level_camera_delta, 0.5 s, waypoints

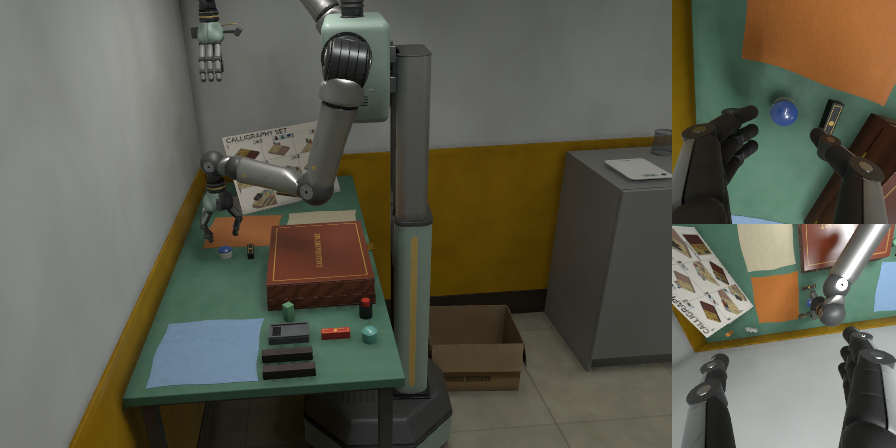R -380 297 1761, 0 100 0, -1 0 -100, 126, tips 0 -75 145, 23 74 147, 0 74 147, -23 74 147. L -391 773 1613, 0 100 0, 97 0 25, 60, tips 0 40 145, 23 -38 147, 0 -38 147, -23 -38 147. Base. Camera 858, -2 42 91, 100 4 0

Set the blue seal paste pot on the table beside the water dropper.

R500500500 L499559500500500500501t500499500i500500500m500500500r500501500 B500500500
